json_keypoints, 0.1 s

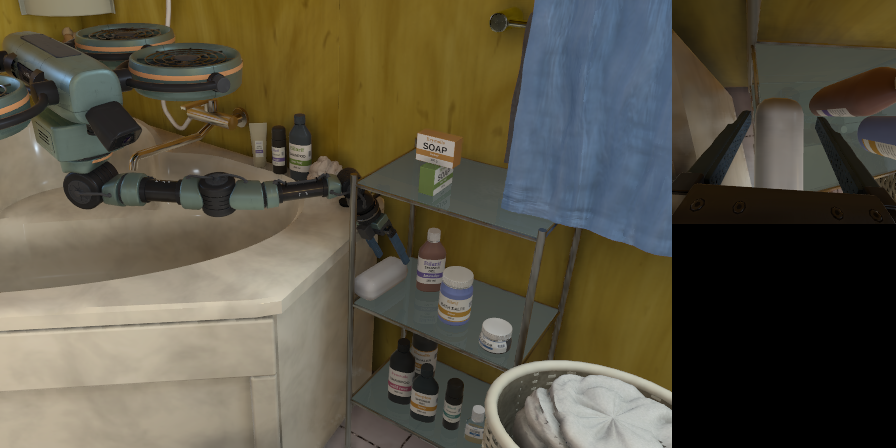R 482 564 73, 17 43 -89, 97 6 22, 80. Camera 1425 -414 884, -68 57 -47, 64 77 1
{"arm": {"points": [460.9, 511.8, 179.6, 432.9, 560.5, 62.3, 530.3, 566.7, 84.3]}}

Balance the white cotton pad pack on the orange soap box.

{"arm": {"points": [466.0, 508.8, 173.1, 435.4, 559.8, 57.5, 533.3, 564.8, 77.0]}}
